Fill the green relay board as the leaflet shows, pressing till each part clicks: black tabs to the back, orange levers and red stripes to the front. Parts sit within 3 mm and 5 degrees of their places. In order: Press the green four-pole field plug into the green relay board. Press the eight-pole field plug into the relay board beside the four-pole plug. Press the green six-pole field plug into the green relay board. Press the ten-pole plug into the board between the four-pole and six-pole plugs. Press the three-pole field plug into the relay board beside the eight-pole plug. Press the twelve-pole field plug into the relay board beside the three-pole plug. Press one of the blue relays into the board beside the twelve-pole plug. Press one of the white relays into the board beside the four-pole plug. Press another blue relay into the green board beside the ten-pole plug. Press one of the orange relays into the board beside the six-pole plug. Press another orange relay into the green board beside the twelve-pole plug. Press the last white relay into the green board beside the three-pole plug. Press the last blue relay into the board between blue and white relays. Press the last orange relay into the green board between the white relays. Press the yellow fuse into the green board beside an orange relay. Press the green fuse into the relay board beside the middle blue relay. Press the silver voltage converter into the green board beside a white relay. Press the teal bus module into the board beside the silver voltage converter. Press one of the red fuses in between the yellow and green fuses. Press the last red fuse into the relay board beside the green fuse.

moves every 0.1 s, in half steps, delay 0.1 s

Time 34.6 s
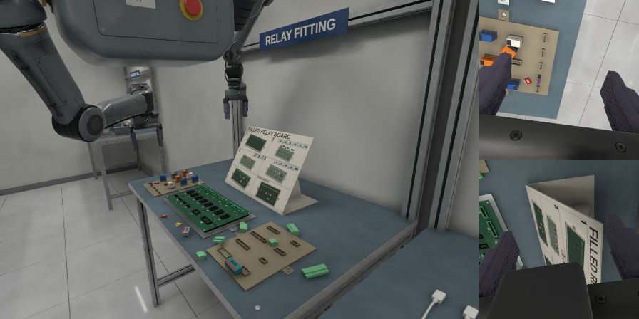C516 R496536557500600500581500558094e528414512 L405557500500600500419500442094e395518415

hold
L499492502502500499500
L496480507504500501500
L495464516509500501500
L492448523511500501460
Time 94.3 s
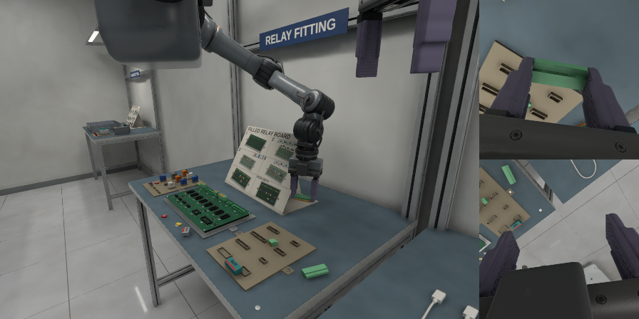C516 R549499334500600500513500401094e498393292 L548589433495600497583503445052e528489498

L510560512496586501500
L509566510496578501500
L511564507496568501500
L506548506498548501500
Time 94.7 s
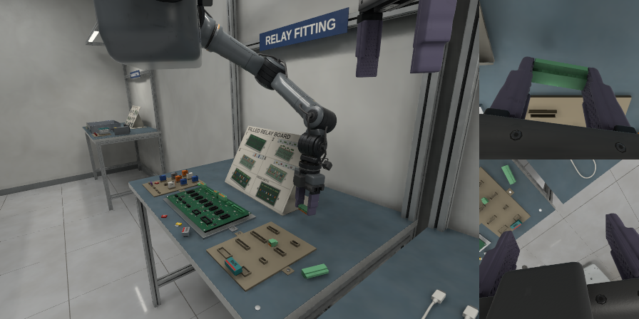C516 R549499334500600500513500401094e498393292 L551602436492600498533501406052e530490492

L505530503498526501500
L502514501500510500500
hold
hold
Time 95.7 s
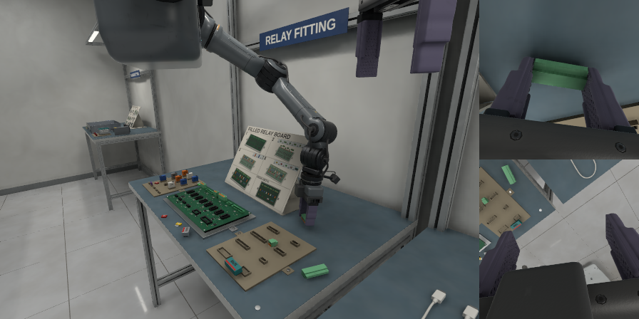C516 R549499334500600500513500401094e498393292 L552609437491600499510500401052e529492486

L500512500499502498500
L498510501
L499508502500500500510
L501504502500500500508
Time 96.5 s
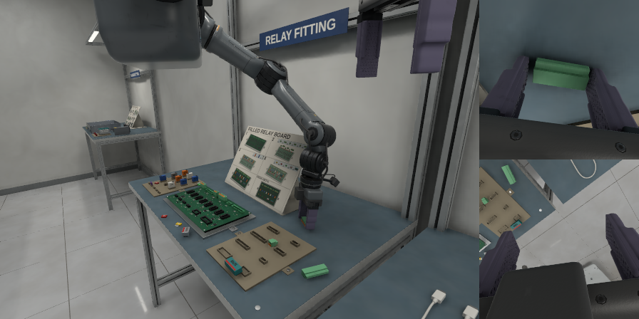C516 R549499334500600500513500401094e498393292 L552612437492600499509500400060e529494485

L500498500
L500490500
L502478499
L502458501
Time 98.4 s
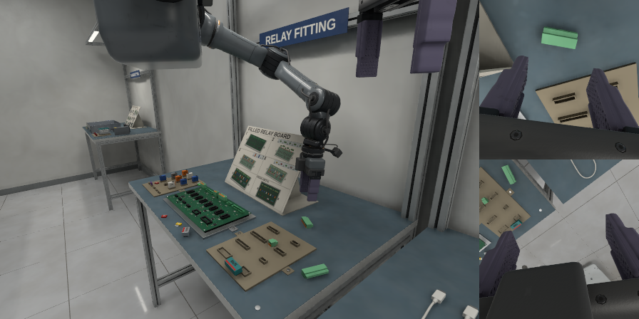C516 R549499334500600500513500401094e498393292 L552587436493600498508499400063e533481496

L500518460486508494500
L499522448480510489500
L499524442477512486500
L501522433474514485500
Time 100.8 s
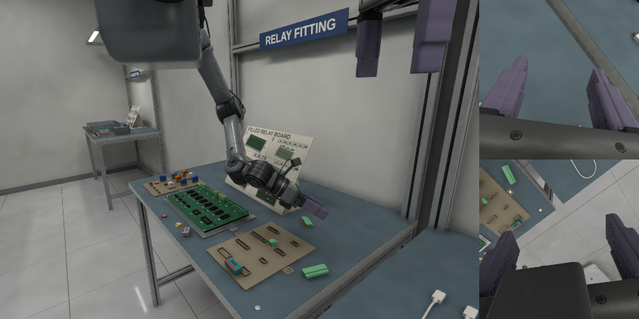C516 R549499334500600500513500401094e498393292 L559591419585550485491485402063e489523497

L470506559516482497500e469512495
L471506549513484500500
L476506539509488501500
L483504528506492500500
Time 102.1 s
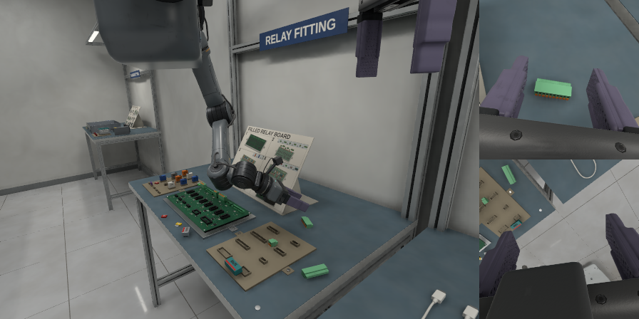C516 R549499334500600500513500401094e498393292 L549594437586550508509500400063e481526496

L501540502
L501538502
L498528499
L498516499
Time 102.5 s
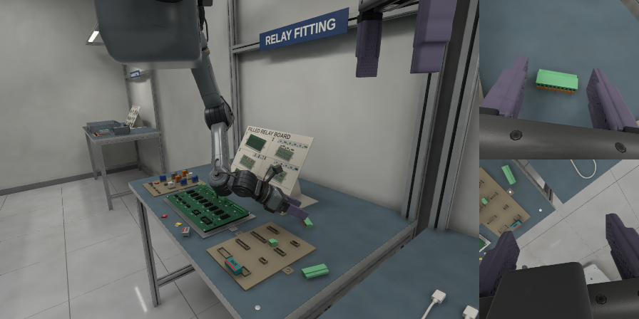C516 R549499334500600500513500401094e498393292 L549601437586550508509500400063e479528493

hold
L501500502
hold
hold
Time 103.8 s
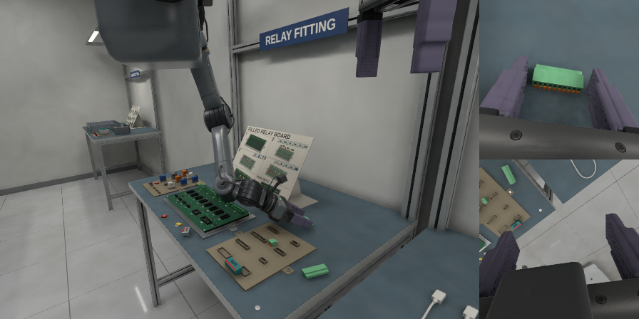C516 R549499334500600500513500401094e498393292 L553609437586550508509500400063e479528489

L502504499500500500460
L500500500500500500460
L501500502500500500460
L500500500500500500490
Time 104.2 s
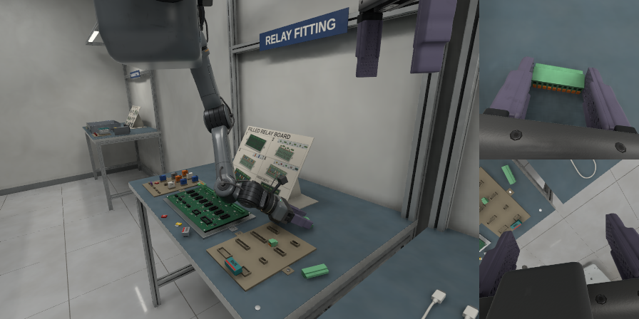C516 R549499334500600500513500401094e498393292 L553610437586550508509500400052e479529488

L500500500500500500490
L500498500500500500490
L500490500
L498476501501500502500
L494454506497500505500
L483436513494500508500
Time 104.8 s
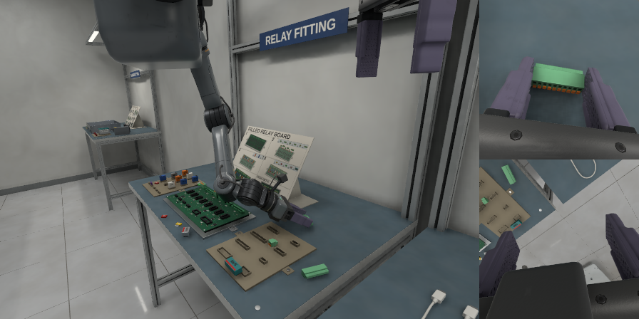C516 R549499334500600500513500401094e498393292 L553607437586550508509500400052e480528490

L462432533489498518500e503472591
L439438548482496529500
L421448562476496539500
L409458565474496544500
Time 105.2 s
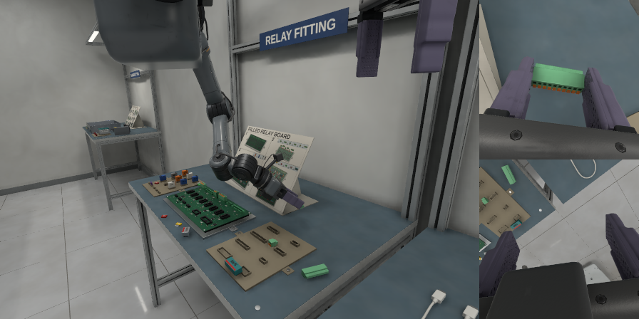C516 R549499334500600500513500401094e498393292 L544593443578563504511493401052e479522510

L416472561477494541500
L428486551482494537500
L432492546483494534500
L429496549483494534500
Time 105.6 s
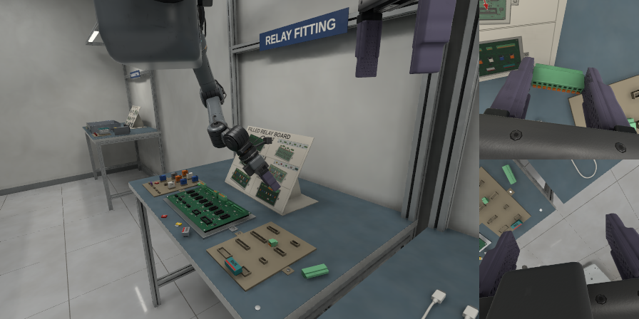C516 R549499334500600500513500401094e498393292 L527586456556583495519481404052e469506535

L428500551484494536500
L426502552484494538500e489430547
L414504560484492545500e498430540
L397504573485488555500
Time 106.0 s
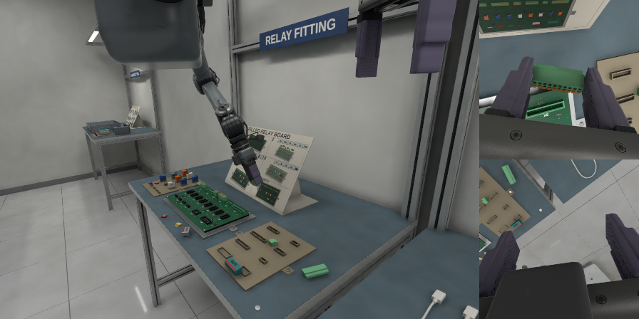C516 R549499334500600500513500401094e498393292 L511585467533593486529476408052e462491548

L387508581487486560500
L387516582489486560500
L392528577490488557500
L395540574492488557500
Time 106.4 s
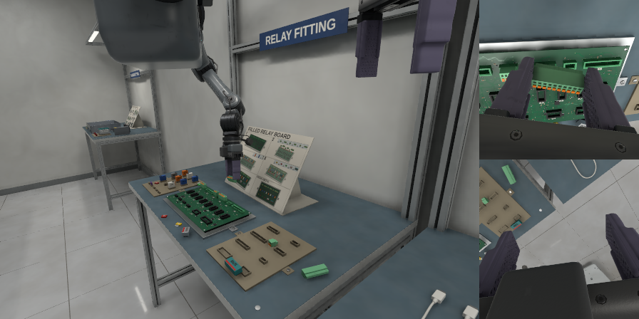C516 R549499334500600500513500401094e498393292 L488587483495597477547482413052e460478554

L411546565496490549500
L430548551497492539500
L455542530499494525500
L479530515502498512500
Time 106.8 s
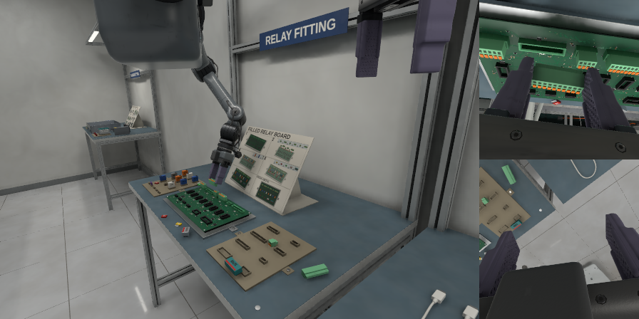C516 R549499334500600500513500401094e498393292 L469597497464589471557497418052e460480553

L494516506501500504500
hold
hold
hold
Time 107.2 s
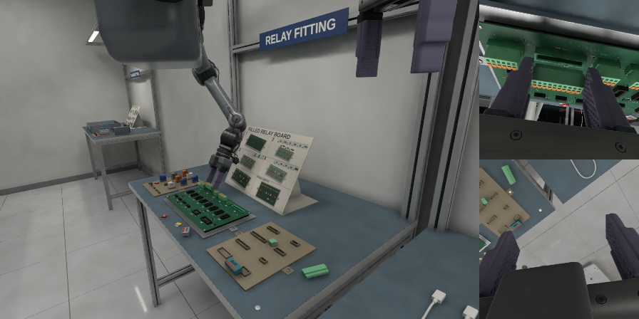C516 R549499334500600500513500401094e498393292 L466601499459587471558500418052e461483552

hold
hold
hold
L502500501
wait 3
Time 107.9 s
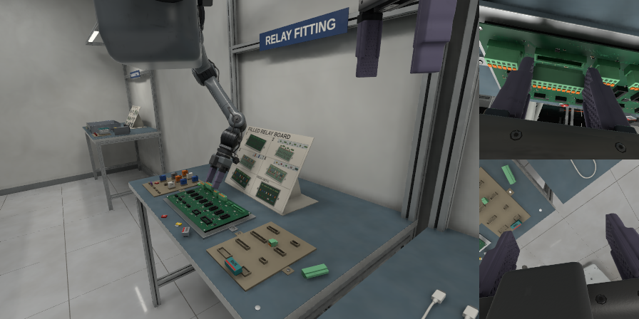C516 R549499334500600500513500401094e498393292 L466601499459587471558500418052e461483552

L500504500
L500508500
L498512499499500502500
L498516499
L500516500
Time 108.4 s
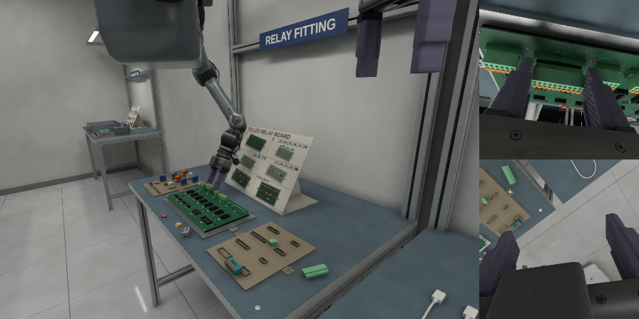C516 R549499334500600500513500401094e498393292 L466602499459586471558500418052e462484551

L500516500
L500518500
L500518500
hold
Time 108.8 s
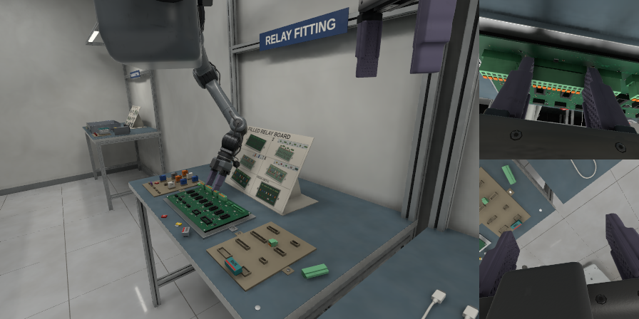C516 R549499334500600500513500401094e498393292 L466605499458585470558500418052e462486550

hold
L500506500
L500500500
L500498500
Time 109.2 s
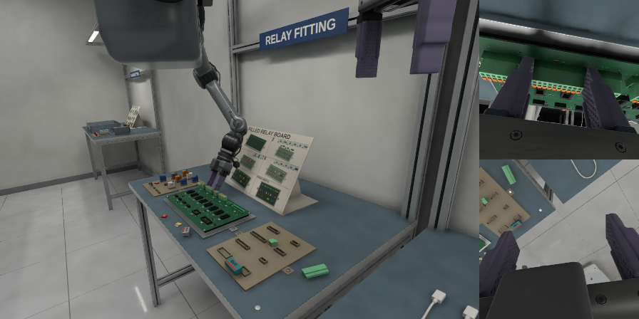C516 R549499334500600500513500401094e498393292 L466605499458586470558500418052e462487550

hold
hold
L500498500500500500510
L500498500500500500508
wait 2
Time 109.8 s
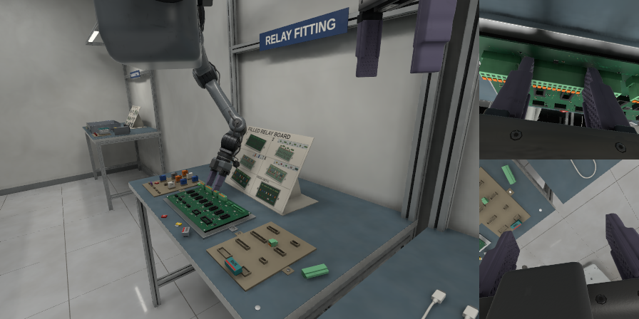C516 R549499334500600500513500401094e498393292 L466605499459586471558500418052e462486550

hold
hold
L501496502
L503488503
L511476503
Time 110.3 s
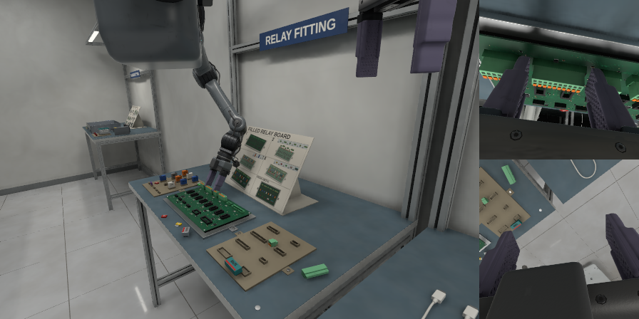C516 R549499334500600500513500401094e498393292 L466604499458586471558500418060e462486550

L518466499
L528464481503502495497
L538472453504504493500
L546484425505504490500
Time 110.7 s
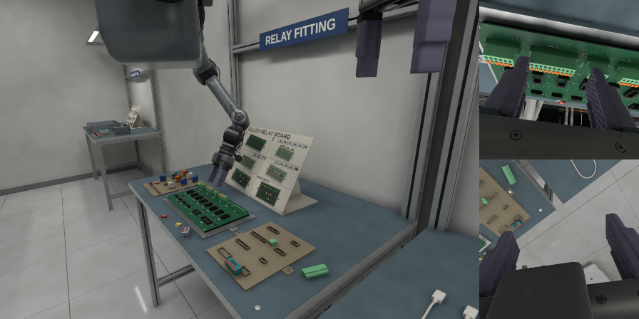C516 R549499334500600500513500401094e498393292 L470597498460587472557500418060e462482552

L554494404506504486500
L554500396508506485500e549556462
L558502395508506485478
L558504397508506485471
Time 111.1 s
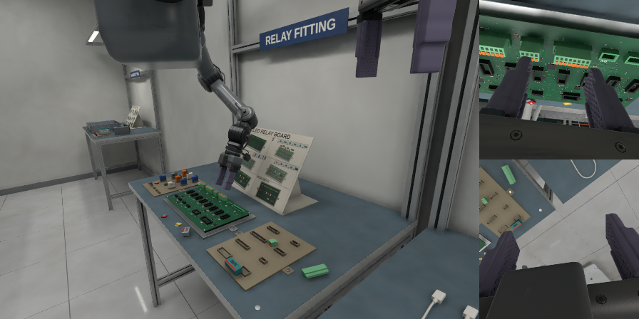C516 R549499334500600500513500401094e498393292 L481595478468592478554499416057e470492546

L556506397508506485500
L554508396508506485500
L556508397508506485500
L556510397508508485500
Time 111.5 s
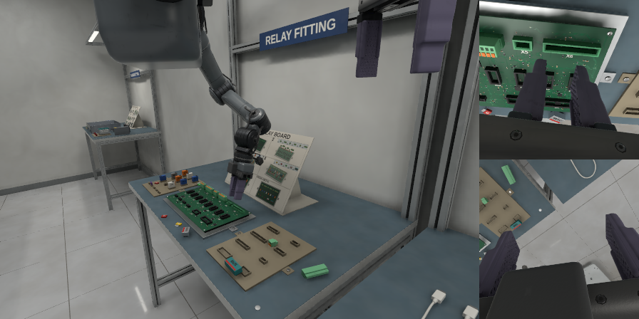C516 R549499334500600500513500401094e498393292 L494596455478596485550498413028e483506531

L558510397510508484500
L556510395510506484500
L556512395508506485500
L553516400509506487500
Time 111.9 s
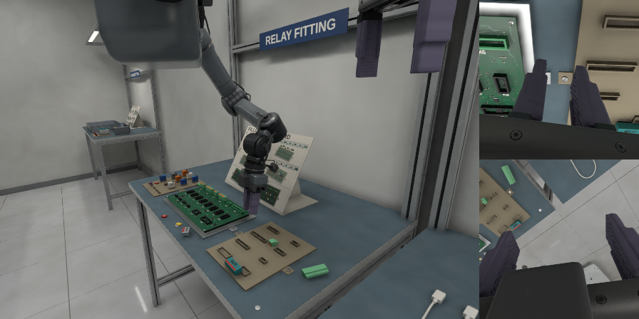C516 R549499334500600500513500401094e498393292 L507599432488599492545498411028e497515507

L553516407509506487500
L543514422507506488500
L529510445505504490500
L516506470
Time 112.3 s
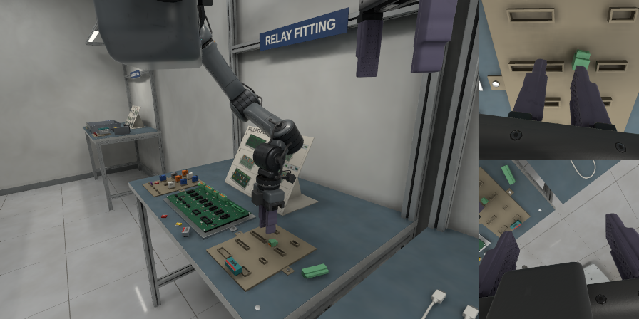C516 R549499334500600500513500401094e498393292 L518602411497600499541500409028e506517484

L507502489
L502500499
hold
hold
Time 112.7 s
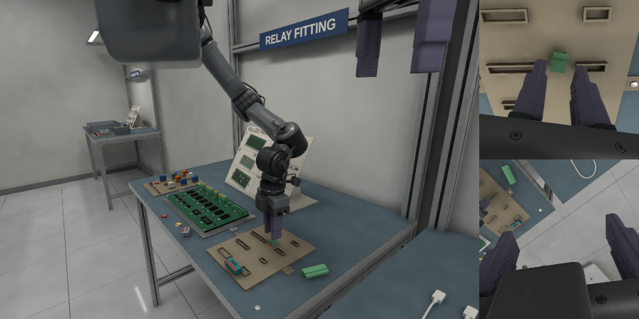C516 R549499334500600500513500401094e498393292 L521603407500600500540500408028e507517479

hold
hold
L498500501
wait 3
L500508500
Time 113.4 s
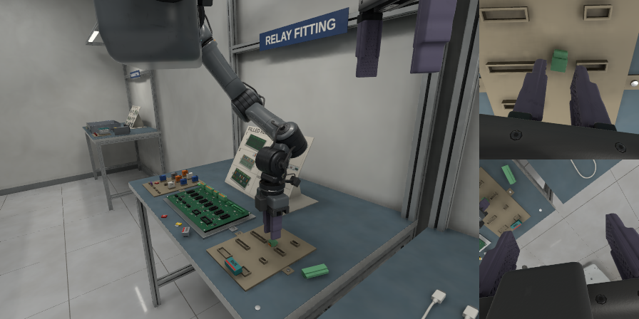C516 R549499334500600500513500401094e498393292 L520603407500600500540500408028e507517479

L500514500500498500500
L500520500500496500500
L500524500
L498520501
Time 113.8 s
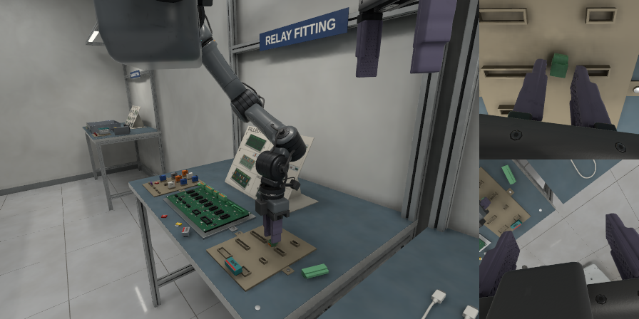C516 R549499334500600500513500401094e498393292 L520607407500600500542500409028e507517479

L498512501500500500472
L500506500
hold
hold
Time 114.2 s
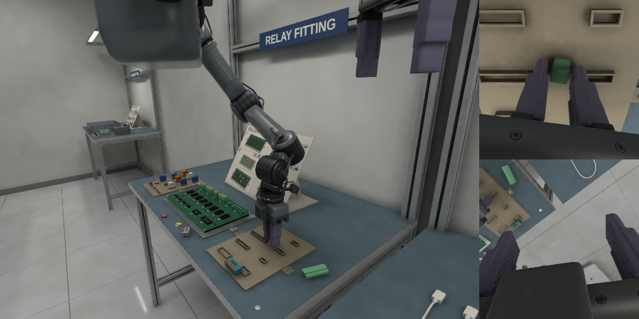C516 R549499334500600500513500401094e498393292 L520609407500600500542500409018e506517478

hold
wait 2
L502490501
L504480507500504500500
L516472524500520500500
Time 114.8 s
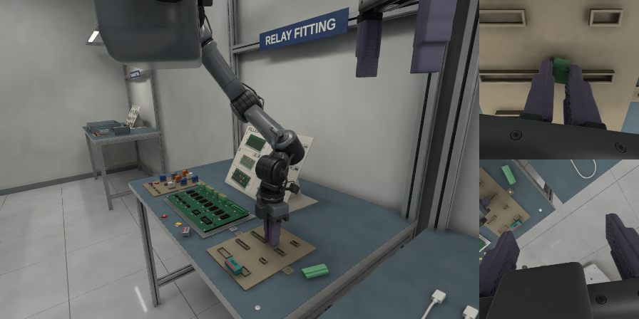C516 R549499334500600500513500401094e498393292 L520608407500600500542500409016e506517479

L529468546500540500500
L545478572500562500500
L556496589500578500500
L557512591500580500500
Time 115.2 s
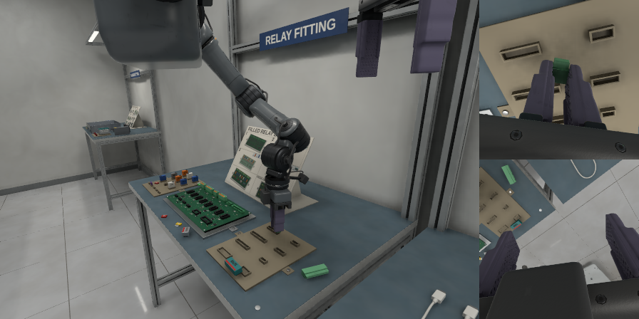C516 R549499334500600500513500401094e498393292 L526602417500600500513500401016e512512487

L551524579500570500500
L535526552500548500500
L519520528500526500500
L505510511500512500500
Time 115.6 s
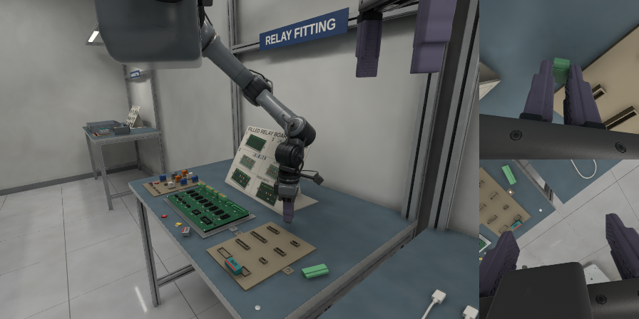C516 R549499334500600500513500401094e498393292 L537606434500600500463500407016e517504498

hold
L500500500
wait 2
L500502500
hold
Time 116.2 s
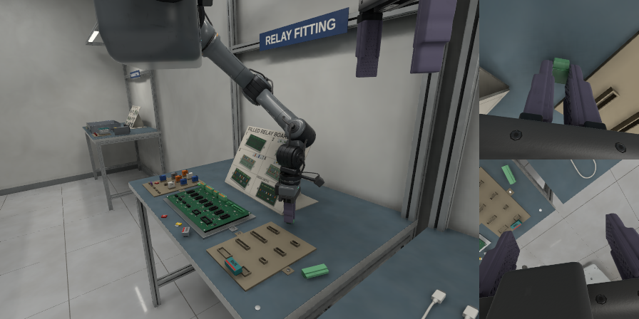C516 R549499334500600500513500401094e498393292 L538608435500600500458500409016e517504498

L500506500
L500508500
L498510501499500498500
L500510500
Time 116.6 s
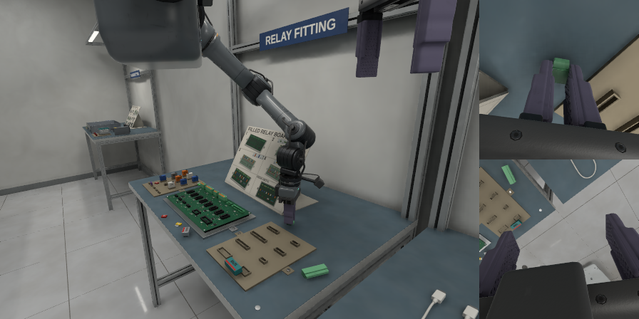C516 R549499334500600500513500401094e498393292 L538609435500600500458500409016e517504498

L500508500
L500504500500500500512
hold
hold
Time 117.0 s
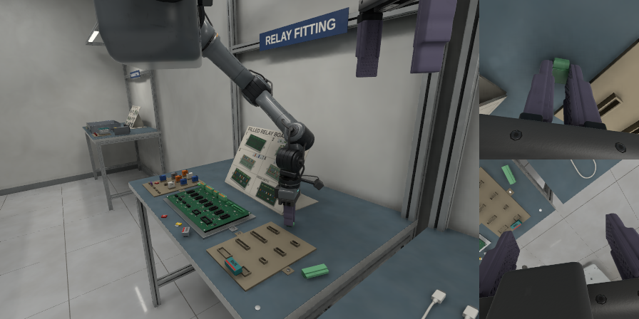C516 R549499334500600500513500401094e498393292 L538611435501600500458500409016e516505498

hold
L500498500
L500490500
L500482500499500498500
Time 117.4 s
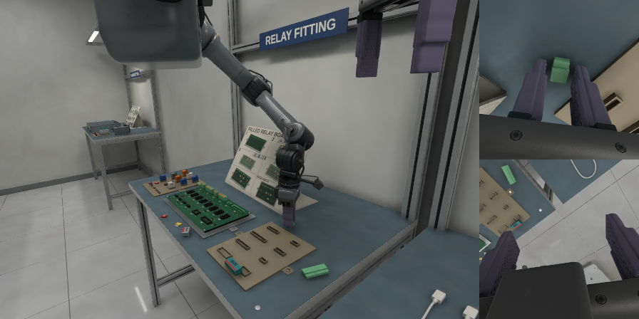C516 R549499334500600500513500401094e498393292 L538610435501600500458500409028e516505498

L500470500498500494500
L500464500494500487500
L500474500487500472500
L498486501481500460500e451500580
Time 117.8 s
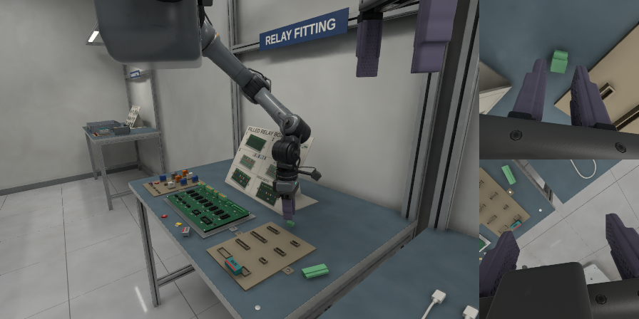C516 R549499334500600500513500401094e498393292 L538604435509600496458500409028e516503503

L494494500479500458500e442502578
L494498502481500460500
L498500501482500462500
L501500502483500463500
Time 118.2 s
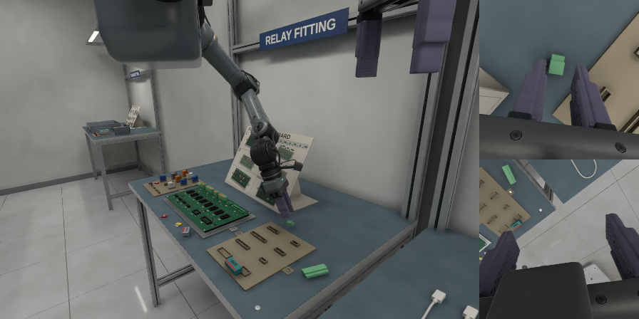C516 R549499334500600500513500401094e498393292 L537603435538591483458500409028e507502518

L499500502483500463500e484514503
L497502503481500460500e461538495
L495504504481500458500e440554487
L497502503480500456500e428560482
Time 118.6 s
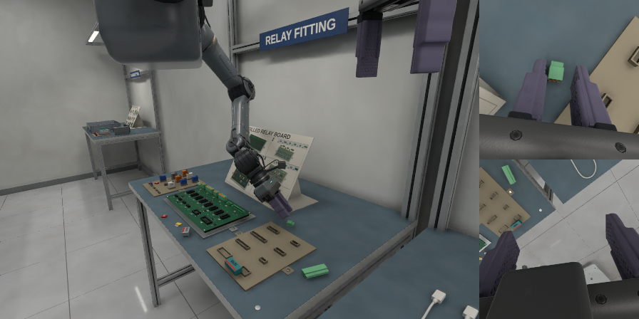C516 R549499334500600500513500401094e498393292 L536603436561574472459499409028e502505519

L497502503483500459500e430554477
L494502502488500466500e439544477
L498500501492500480500
hold
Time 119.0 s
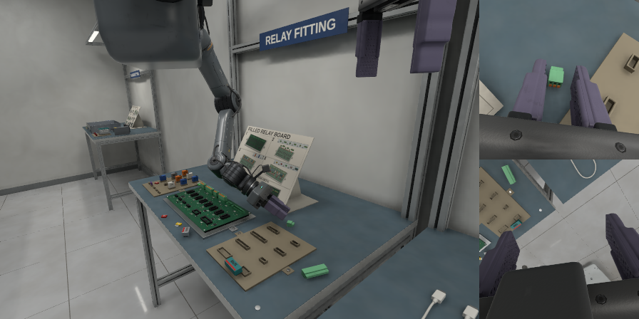C516 R549499334500600500513500401094e498393292 L535603436578552465459500409028e488516515

hold
L500500500499500498500
hold
hold
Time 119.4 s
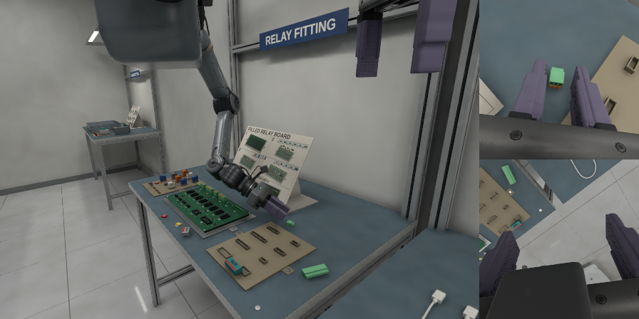C516 R549499334500600500513500401094e498393292 L536603436579550464459500409028e487517515

L500500500
hold
L500502500
L504506499
L507512496
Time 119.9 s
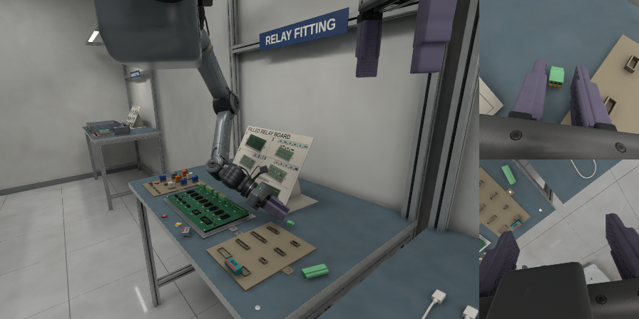C516 R549499334500600500513500401094e498393292 L536604436579550464459500409028e486517514

L511518495
L511520495
L511520497
L509516495500502500500
